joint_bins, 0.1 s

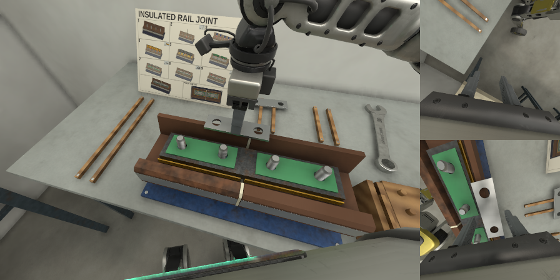R joints 93 37 -80 118 -82 99 15, 360 -110 191, 0 0 -100, 91 -40 0, 64. L joints 116 95 -92 115 -82 112 -68, 301 440 231, -1 0 -100, -100 0 1, 44. Torso joints 379. Base. Head -8 53. Camera 114 -10 444, 60 -8 -79, -14 -99 0

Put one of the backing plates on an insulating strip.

125 128 126 129 125 126 128 148 128 128 128 128 128 128 128 102 128 128 128 128 128 128
